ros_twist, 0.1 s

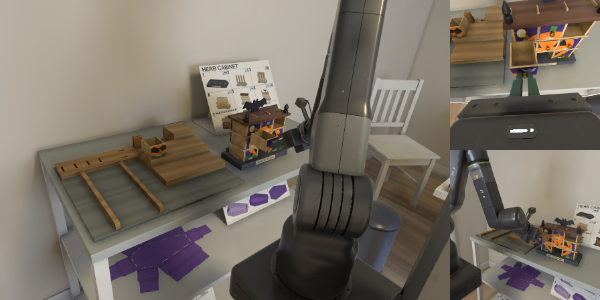R 400 -251 130, 77 0 -64, 0 -100 0, 10. Base. Camera -162 448 547, 68 -58 -45, -62 -78 7

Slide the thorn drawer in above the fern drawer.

twist: {linear: {x: 0.005, y: -0.234, z: 0.027}, angular: {x: 0.00, y: 0.00, z: 0.00}}
gripper: {position: 0.000}
cmd_vel: {linear: {x: 0.000, y: 0.000}, angular: {z: 0.00}}
